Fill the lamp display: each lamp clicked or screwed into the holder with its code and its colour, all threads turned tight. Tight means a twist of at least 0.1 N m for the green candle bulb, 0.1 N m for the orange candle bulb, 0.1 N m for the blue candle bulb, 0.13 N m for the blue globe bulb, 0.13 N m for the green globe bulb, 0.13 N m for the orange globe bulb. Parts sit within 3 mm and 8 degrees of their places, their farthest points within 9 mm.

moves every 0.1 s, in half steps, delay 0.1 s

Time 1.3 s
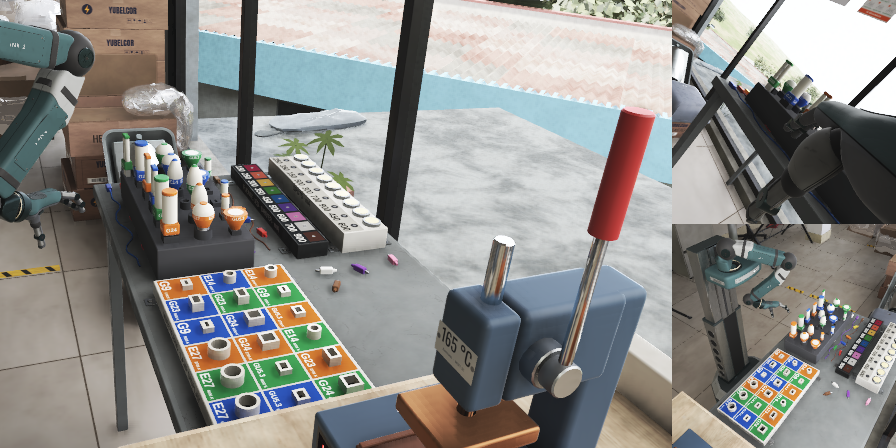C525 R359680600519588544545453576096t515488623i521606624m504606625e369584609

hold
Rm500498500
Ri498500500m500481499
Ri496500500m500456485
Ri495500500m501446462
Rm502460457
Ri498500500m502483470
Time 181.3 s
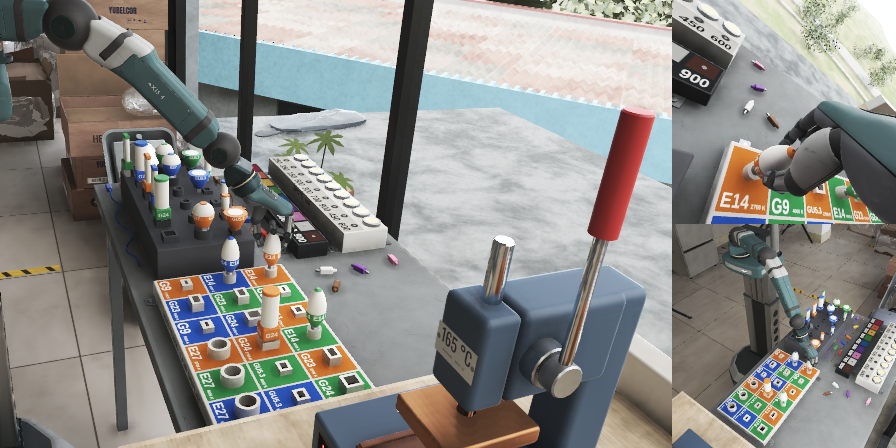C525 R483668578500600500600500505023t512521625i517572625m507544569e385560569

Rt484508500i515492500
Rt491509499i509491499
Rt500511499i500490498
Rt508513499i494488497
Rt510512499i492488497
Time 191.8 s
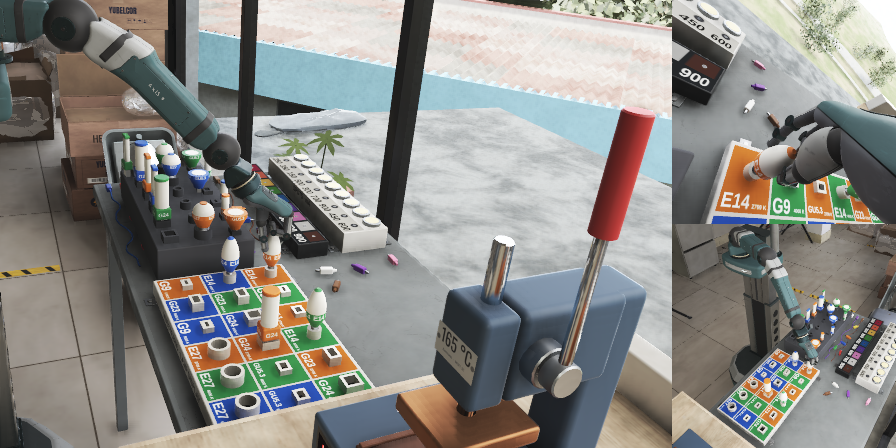C525 R483668578500600500600500505006t499531625i530561625m507544570e385561569

Rt513508498i493491496
Rt514509498i492491496
Rt514510497i491491496
Rt514512497i493489496
Rt513513496i495488496
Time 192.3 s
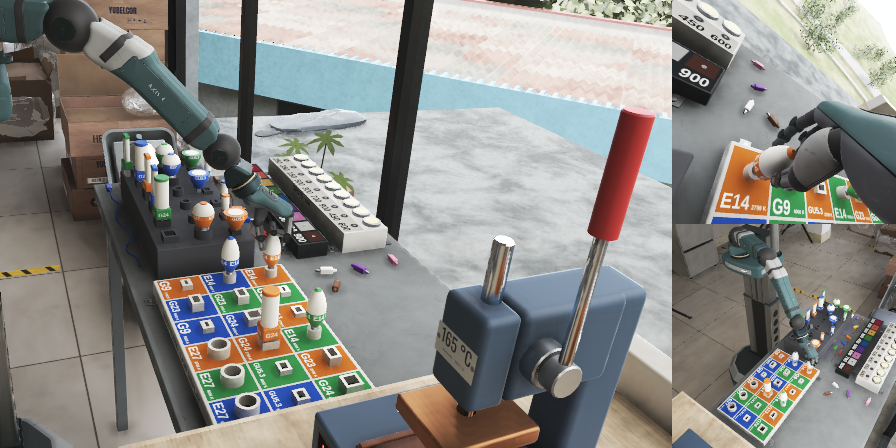C525 R483668578500600500600500505015t506526625i521567625m507544570e385561569

Ri497488496
Rt506499500i497502500
Rt505496500i498505500
Rt503496500i500504500
Rt495498500i506502500
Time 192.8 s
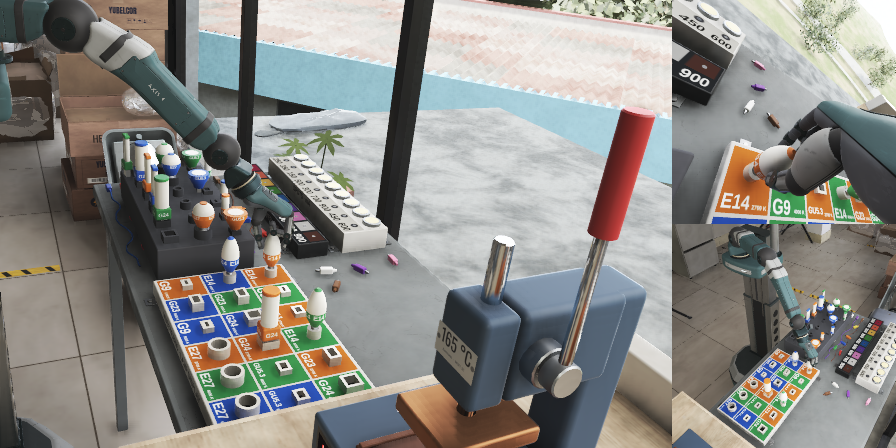C525 R483668579500600500600500505021t513522624i515571625m507544570e385561569

Rt487503500i513497500
R499502498t484508500i516493500
Rt488510500i512491500
Rt497510500i504491499
Rt505512500i496489498
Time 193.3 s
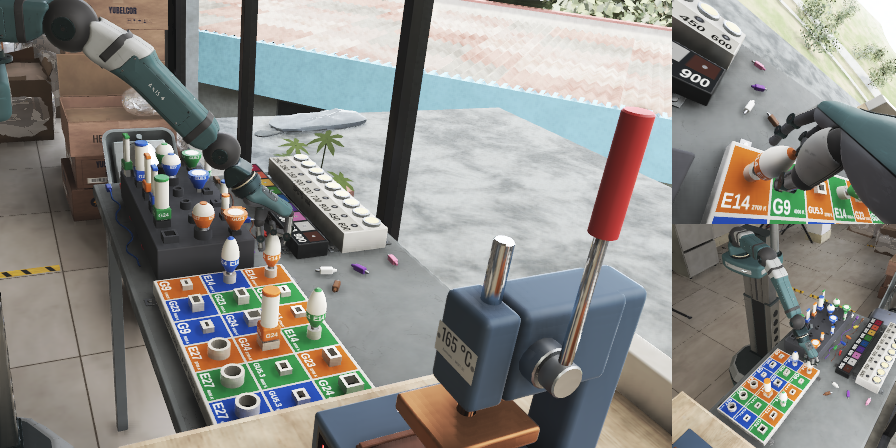C525 R483668579500600500600500505011t496528625i533564625m507544569e385561569

Rt510513499i492487497
Rt511508499i493491497
Rt512507499
Ri494492496
Rt513507499i493493496
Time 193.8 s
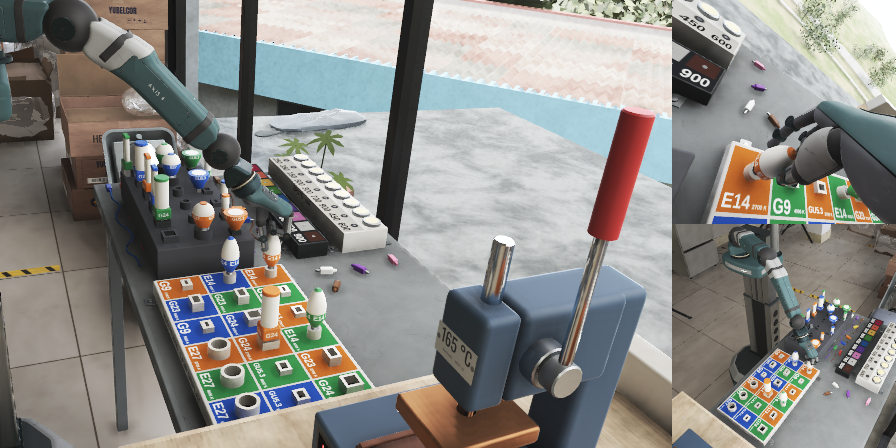C525 R483668579500600500600500505006t498532624i530560625m507544569e385561569

Rt515507498i492493496
Rt516508498i492492497
Rt517509498i492491497
Rt518510498i492491497
hold
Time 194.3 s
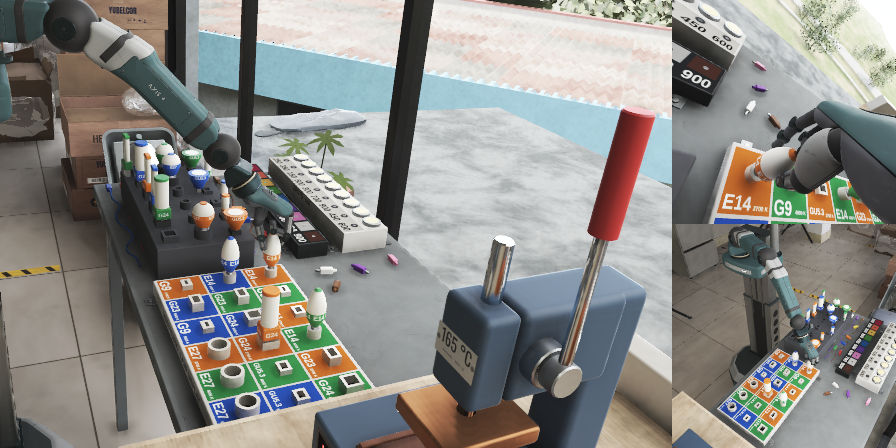C525 R483668579500600501600500506011t499527623i522563625m506545567e385561570

Rt514511498i496492497
Rt512505500i497498499
Rt512497501i497506500
R500502484t511495501i497508500
hold
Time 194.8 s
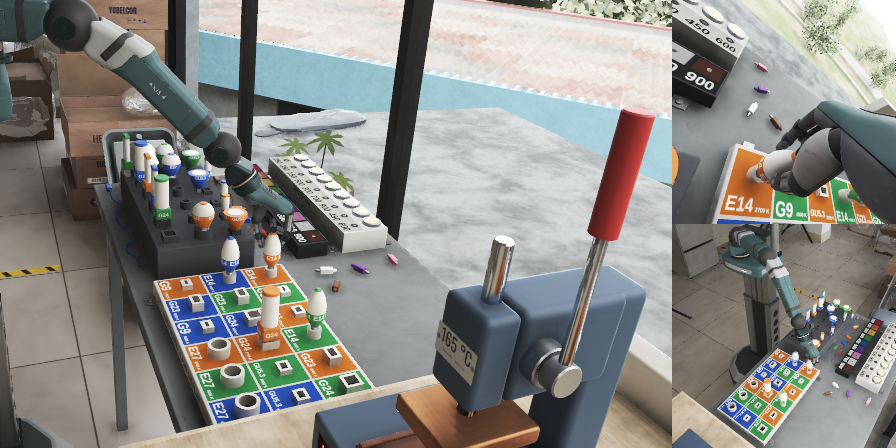C525 R483668580500600500600500506018t511523624i516568625m507544568e385561569

R500504491
R499502498
Ri500501500
hold
Rt501500500m500499504
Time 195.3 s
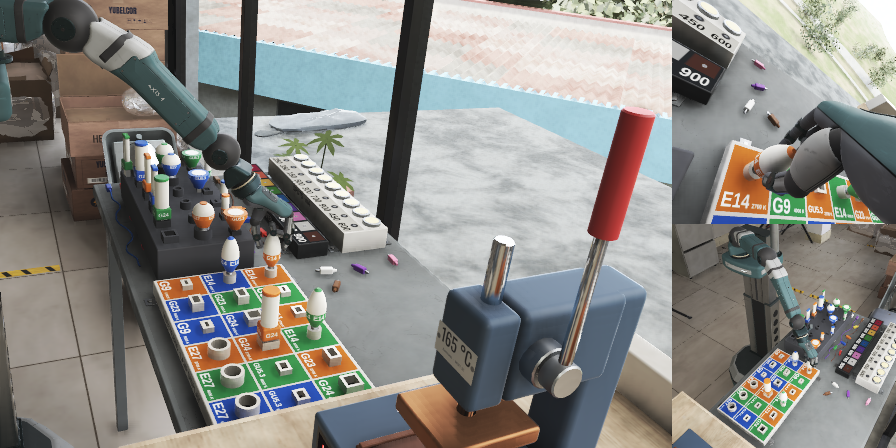C525 R483669578500600500600500505023t514520624i515572625m507544570e385561569

hold
R500498500t501497500i500504500m500499504
R500482500m499500504
R500460500
R498434501m500501501
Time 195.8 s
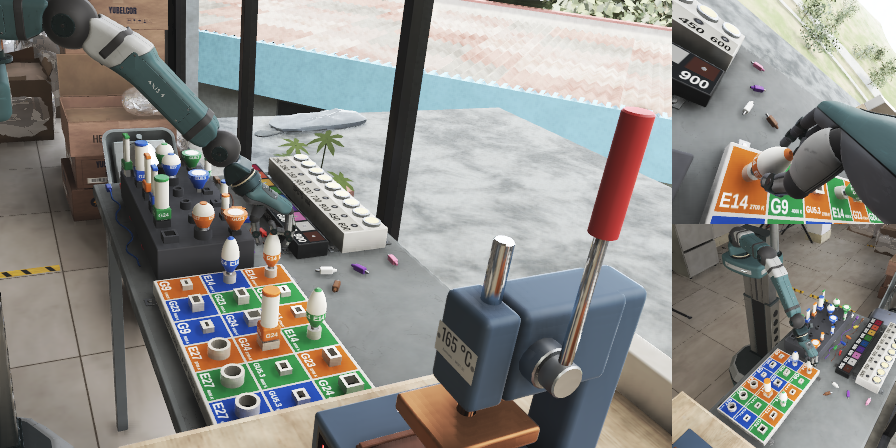C525 R483664579500600500600500505027t515518624i515576625m506543575e385557569

R494416506500498500500
R482426521500496500500
R468450541500492500500m500500499
R453474563500490500500
R443490578501486502500
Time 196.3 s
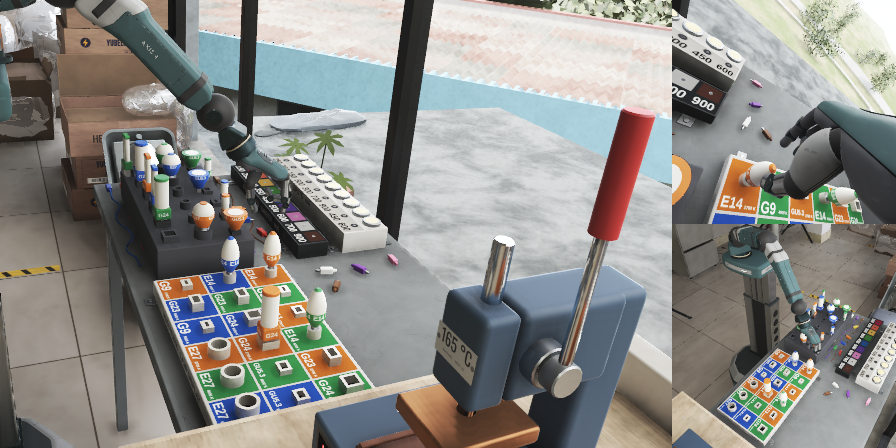C525 R476649587501600500599499511028t515517624i515577625m506544574e381539573

R438498582499484503500
R438500585500484500500
R438500585500484500500
R438500585501484502500
R440502581501484502500
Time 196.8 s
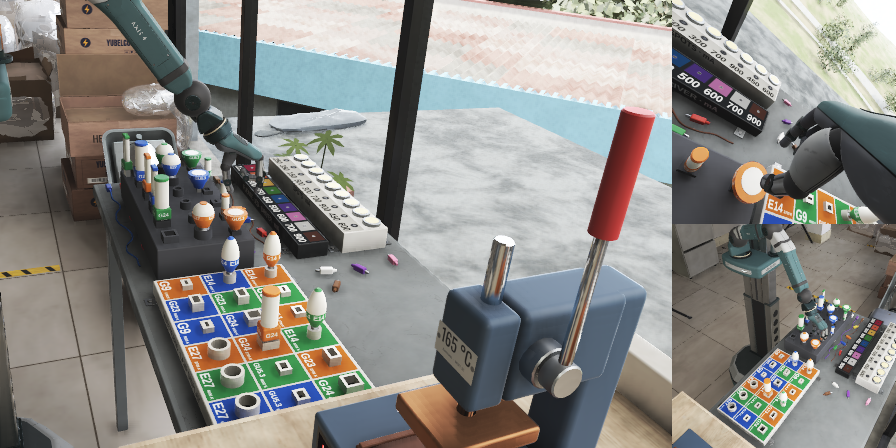C525 R460648609500600500597500525028t515517624i515577625m506543574e376530583

R443506575500486500500
R461514554500490500500
R478526531500494500500
R492522514
hold
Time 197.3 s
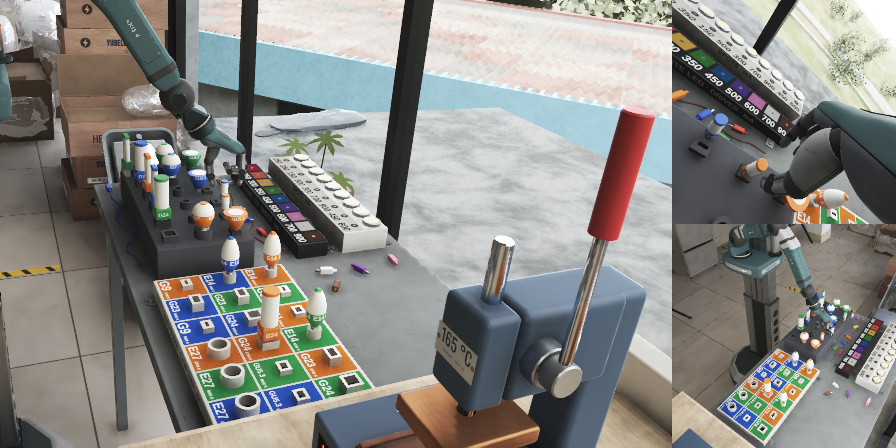C525 R451653620501600500594499533028t515517624i515577625m506543574e374530590

hold
hold
R499520498t500504500i500496500
R499540498501500502500t500505500
R500542500i500496500
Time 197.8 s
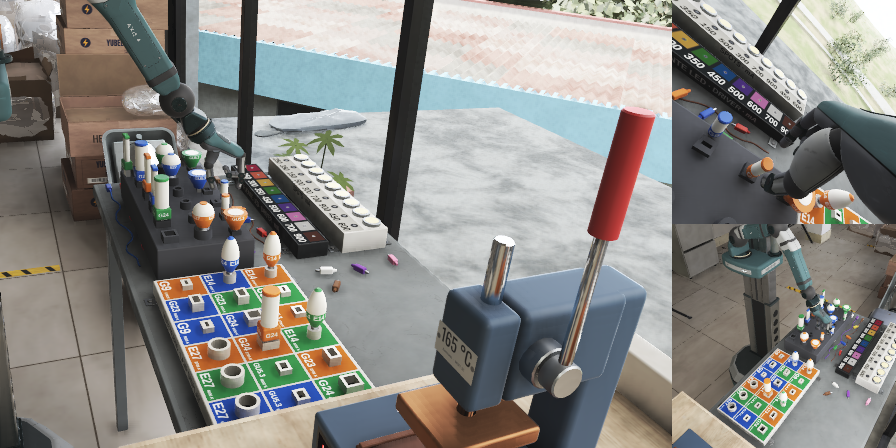C525 R451657620500600500594500533024t515520624i515574625m506543574e375533590

R500530500t500504500i500496500
R499516498500500500500
R499506498t500503500i500497500
R500500500
hold
Rt500503500i500497500
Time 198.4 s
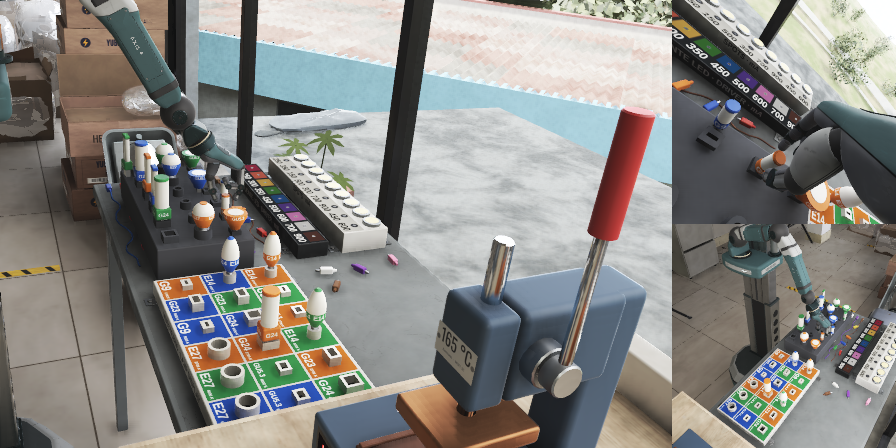C525 R451661620500600500594500533017t515525624i515569625m506543574e376537591

Rt500503500i500497500
Rt500503500i500496500
Rt500504500i500497500
Ri500497500
Rt500504500i500496500
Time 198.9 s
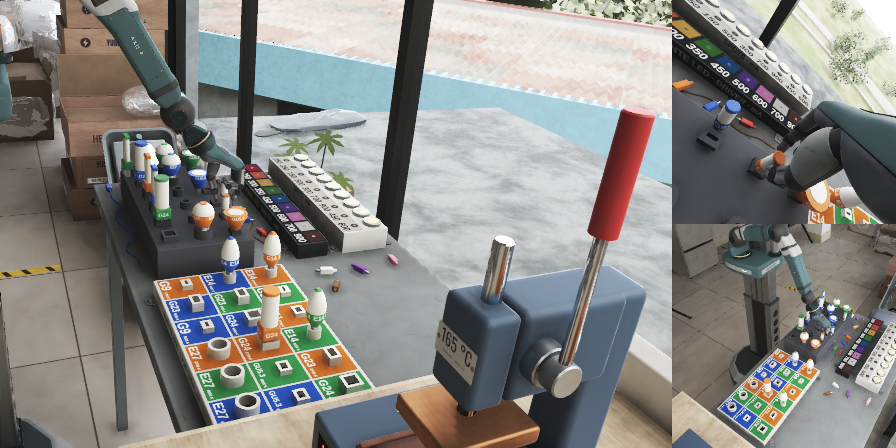C525 R451661620500600500594500533010t515530624i516565625m506543574e376537591

Rt500503500
Rt500503500i500496500
Rt500499500i499500500
Rt500504499i500496499m500500499
Rt500509497i501491497m500500497
Rt501512496i502489496
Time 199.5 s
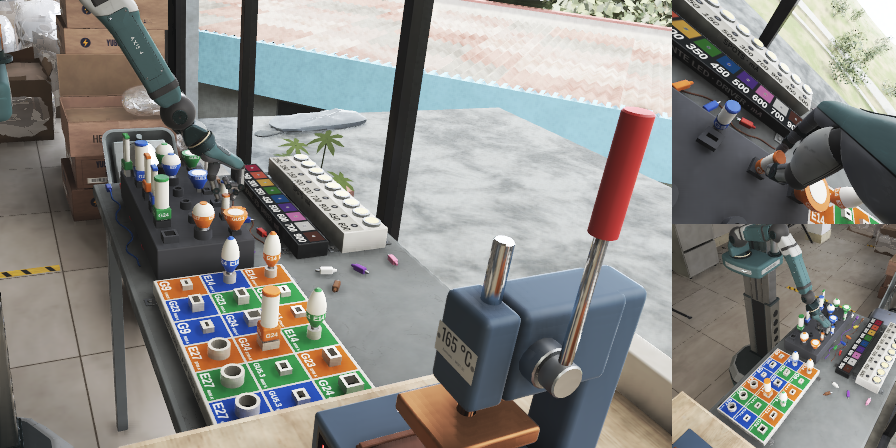C525 R451661620500600500594500533006t515532624i515562625m506543573e376537591

R500498500m500500497
R500486500t501511497i502490497m500500497
R500472500m500500497
R499450498m500500497
R497430499i501489497m500500497
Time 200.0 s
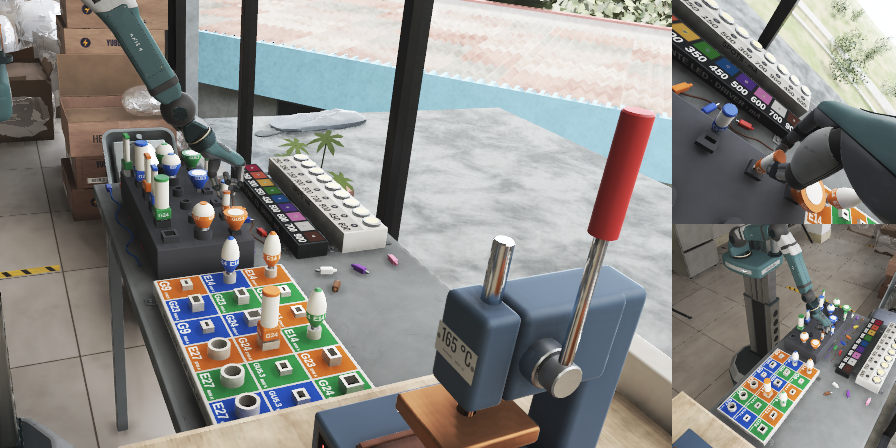C525 R451657620500600500594500533004t515533624i516561625m506544568e375532590

R492416498
R485412494m500500497
R475422491
R465434487
R454448482m500501498
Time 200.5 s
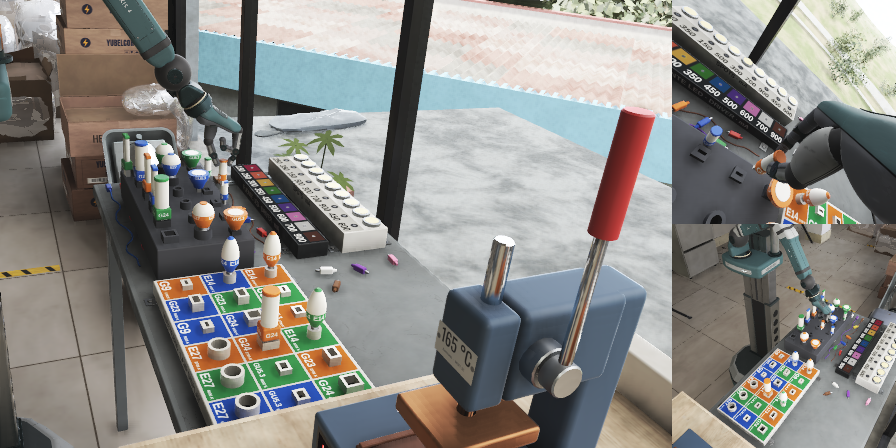C525 R447636619500600500594500533004t515533624i515561625m507544564e365515587

R442460478
R431474474500502500500
R422484470
R416494469
R416498469
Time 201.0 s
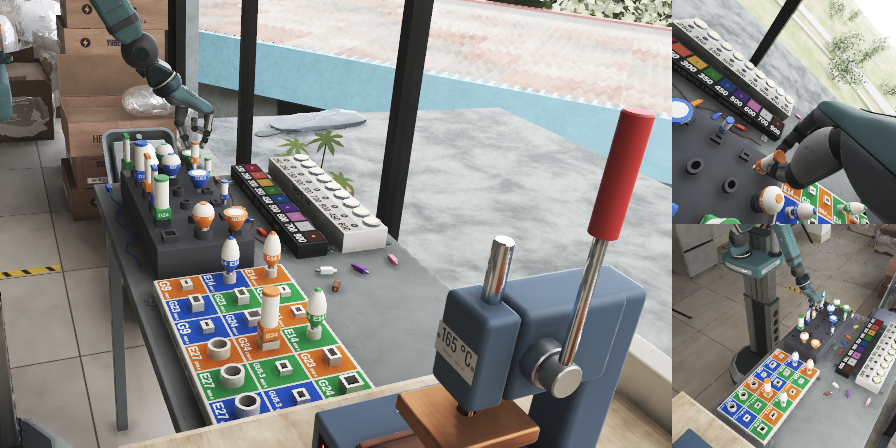C525 R429628612501600500595499532005t515533624i515561625m507545563e354502583

R433500474
R454500482
R477502492
hold
hold
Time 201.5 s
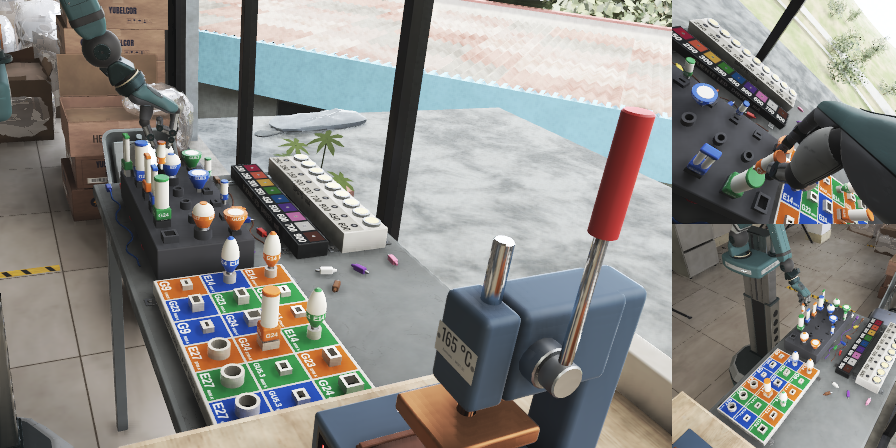C525 R416628607500600500595500532005t515533624i515561625m507545563e350498581

hold
B501500500
B507500500
B520500500
B534500500
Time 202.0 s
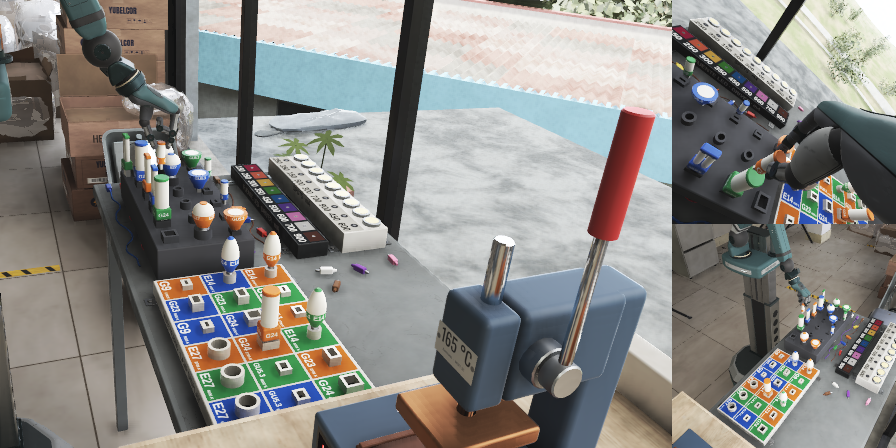C525 R417628606500600500595500532005t515533624i515561625m507545563e352498578

B546500500
B555500501
B560500501
B561500501
B558500501
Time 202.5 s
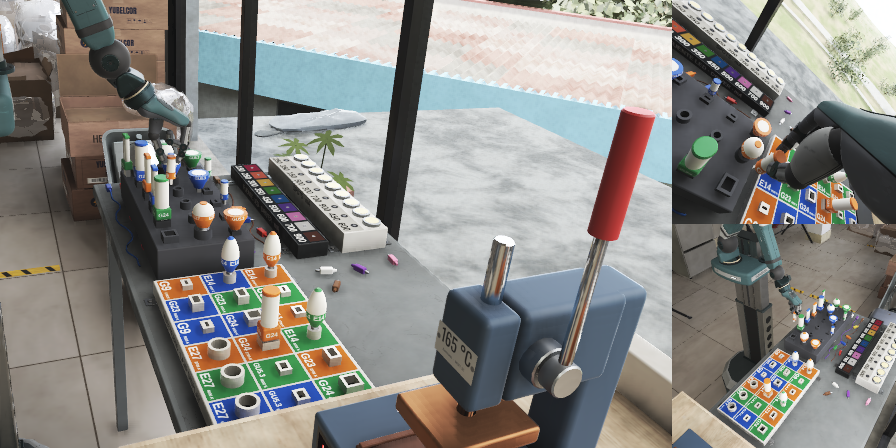C525 R429628581500600500595500532005t515533624i515561625m507545563e365498552

B552500501
B543500500
B531500500
B517500500
hold
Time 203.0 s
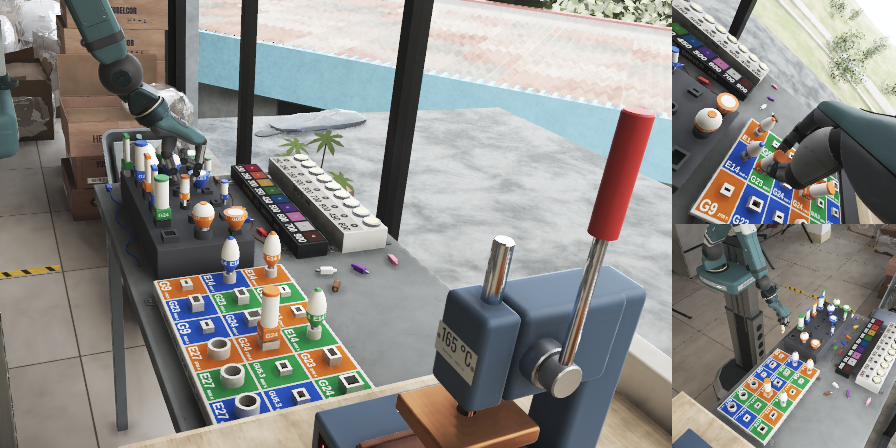C525 R440628560500600500595500532005t515533624i515561625m507545563e374498534

hold
hold
hold
hold
hold
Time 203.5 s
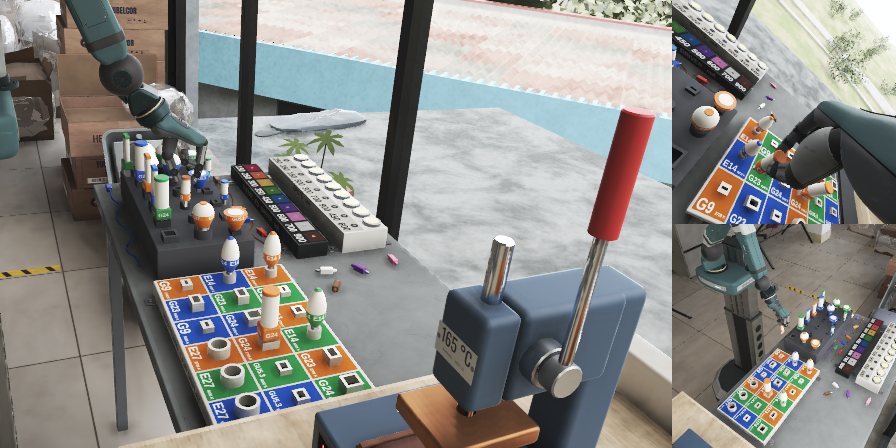C525 R440628560500600500595500532005t515533624i515561625m507545563e373498534

hold
R499518498
R502542495
R505566493500502500500
R505584493
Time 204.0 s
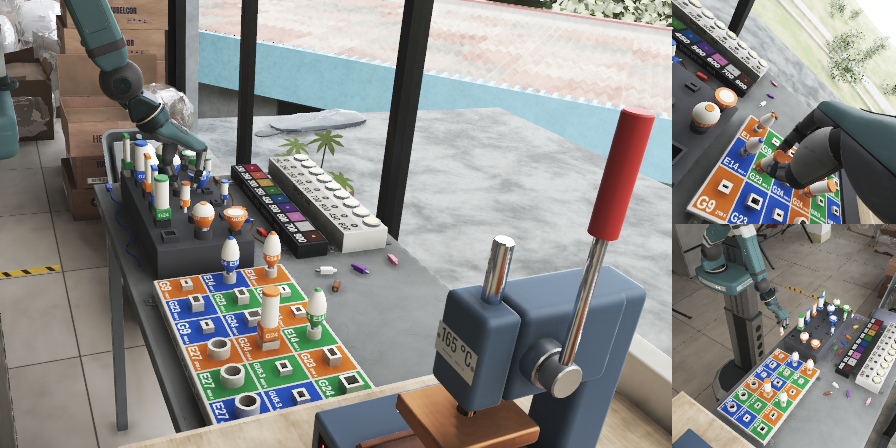C525 R440634559500600500595500532005t515533624i515561625m507545563e379503535

R502594495
R502594495502502499500
R500590496
R501580497
R499566498
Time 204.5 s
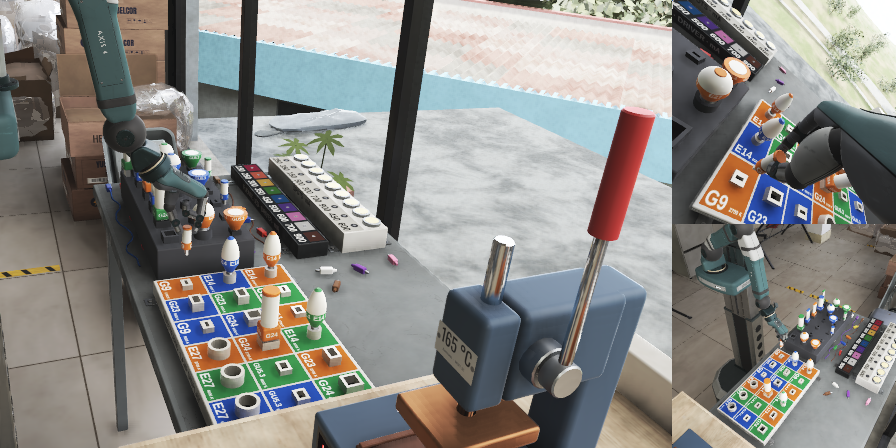C525 R440658558500600500595500530005t515533624i515561625m507545563e394522539

R499554498
R499538498
R500524500
R498512501
hold
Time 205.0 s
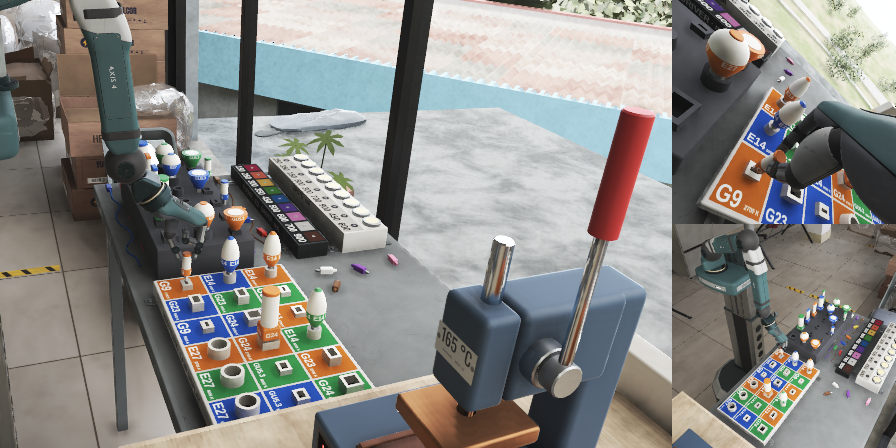C525 R440670558500600500595500530005t515533624i515561625m507545563e398531541

hold
hold
R501500497
R503500496500500500500
R503502496
R502506499
